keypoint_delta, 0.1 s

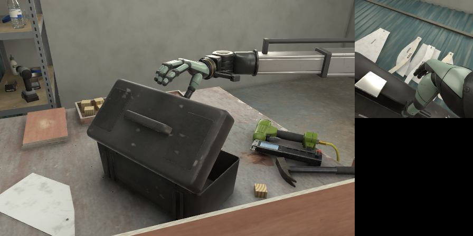R -11 275 714, -58 60 -55, -43 -80 -42, 89, tips 16 -5 124, 21 99 125, 4 99 125, -13 99 121. Camera 578, 0 44 90, 100 0 0

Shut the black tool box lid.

R504506506499497496505504499t499502501i500500500m500500500r500500500
